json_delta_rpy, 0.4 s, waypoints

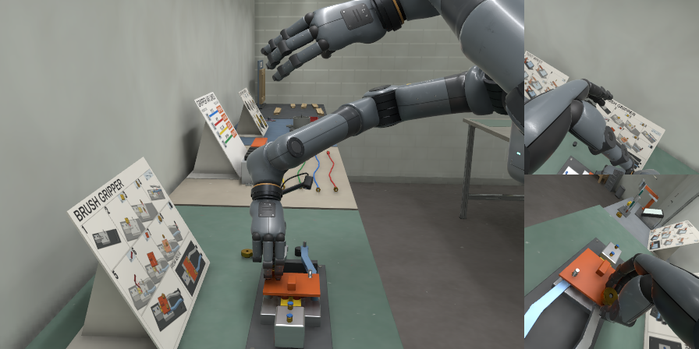R 578 -114 79, 0 -2 -100, 3 100 -2, 30, tips 16 23 124, 26 70 125, 6 70 124, -13 40 66. L 540 2 500, 49 -68 -55, -80 -60 4, 96, tips 17 13 122, 29 -106 123, 6 -107 125, -18 -107 121. Base. Camera 599 853 505, 0 -97 -23, -100 0 0

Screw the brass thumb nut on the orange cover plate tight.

{"right": {"position": {"x": 0.3, "y": 2.3, "z": 1.8}, "rotation": {"roll": 0.9, "pitch": 0.6, "yaw": 33.1}, "grip": 0.21, "thumb": {"thumb_x": 0.0, "thumb_y": 5.0, "thumb_z": 0.0}, "index": {"index_x": 0.0, "index_y": -5.0, "index_z": 0.0}, "middle": {"middle_x": 0.0, "middle_y": -4.0, "middle_z": 1.0}, "ring": {"ring_x": -0.2, "ring_y": -0.4, "ring_z": -0.4}}, "left": {"position": {"x": 0.0, "y": 0.1, "z": 0.1}}}
